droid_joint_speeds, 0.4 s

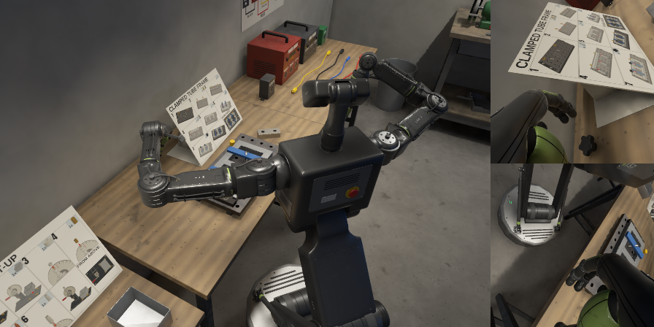R joints 102 72 -74 113 120 -99 -88, 372 -297 1075, 43 -11 -89, -58 73 -37, 50, tips 15 14 124, 24 79 126, 7 79 126, -10 40 66, -21 39 59. L joints 78 82 -77 94 93 -43 -23, 528 453 971, 27 11 -96, -86 48 -19, 68, tips 15 -5 124, 24 -88 125, 6 -88 126, -10 -40 66, -21 -39 59. Torso joints 383. Base. Camera -706 538 1892, 71 -26 -65, -33 -94 1

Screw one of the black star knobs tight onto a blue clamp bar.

[-0.02, 0.00, 0.03, 0.01, 0.00, -0.01, 0.01, 0.48, 0.000, 0.000, 0.000, 0.000, 0.000, 0.000, 0.000, 0.000, 0.000, 0.000, 0.000, 0.000, 0.000, 0.000, 0.000, 0.08, -0.81, -0.13, -1.43, 0.47, -0.38, -0.46, 0.29, 0.000, 0.000, 0.000, 0.000, 0.000, 0.000, 0.000, 0.000, 0.000, 0.000, 0.000, 0.000, 0.000, 0.000, 0.000, 0.000, 0.000, 0.000, 0.000]
